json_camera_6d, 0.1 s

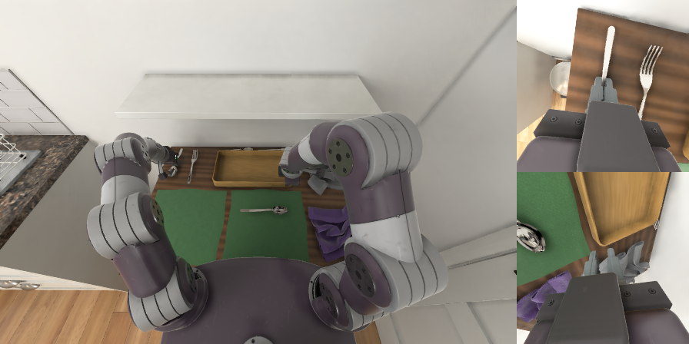R 129 19 736, 15 23 96, 1 -97 23, 18. L -395 -45 893, 0 17 98, 100 1 0, 6. Base. Head 0 52. Camera 695, 0 -61 -79
{"right": {"position": [0.129, 0.019, 0.736], "rotation": [-0.989, 0.023, 0.144, 0.011, -0.972, 0.233], "gripper": 0.018}, "left": {"position": [-0.395, -0.045, 0.893], "rotation": [0.008, -0.985, 0.175, 1.000, 0.007, -0.001], "gripper": 0.006}, "base": [0.000, 0.000, 0.000], "head": [0.001, 0.908]}

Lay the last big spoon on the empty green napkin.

{"right": {"position": [0.129, 0.019, 0.736], "rotation": [-0.989, 0.023, 0.144, 0.011, -0.972, 0.233], "gripper": 0.018}, "left": {"position": [-0.395, -0.043, 0.882], "rotation": [-0.008, -0.984, 0.176, 1.000, -0.007, 0.009], "gripper": 0.004}, "base": [0.000, 0.000, 0.000], "head": [0.001, 0.908]}
